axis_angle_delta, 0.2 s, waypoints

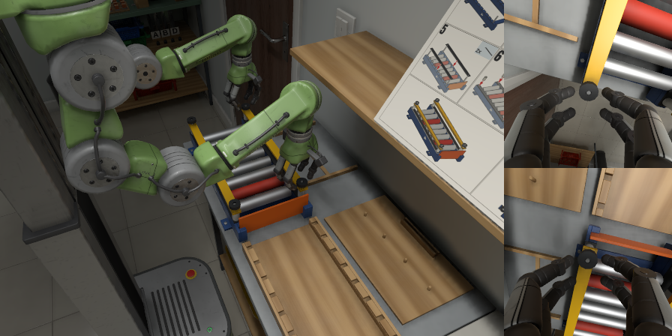R 470 -149 113, 5 7 -100, -97 -24 -7, 40, tips 19 -28 146, 18 28 147, -18 27 146, -18 -27 146. L 473 251 114, -2 7 -100, -97 -25 0, 39, tips 18 28 147, 18 -27 147, -18 -27 146, -18 27 147. Base. Camera 118 -758 799, 25 69 -68, 92 -39 -5

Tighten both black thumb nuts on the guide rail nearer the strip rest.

right position: -0.8 -0.5 -0.1; rotation: -0.08 0.00 1.00 29.1; gripper: 4.0; thumb: 0.0 0.0 0.0; index: 0.0 0.0 0.0; middle: 0.0 0.0 0.0; ring: 0.0 0.0 0.0
left position: -0.8 -0.4 -0.1; rotation: 0.00 0.00 1.00 29.0; gripper: 3.9; thumb: 0.0 0.0 0.0; index: 0.0 0.0 0.0; middle: 0.0 0.0 0.0; ring: 0.0 0.0 0.0
base: 0.0 0.0 0.0
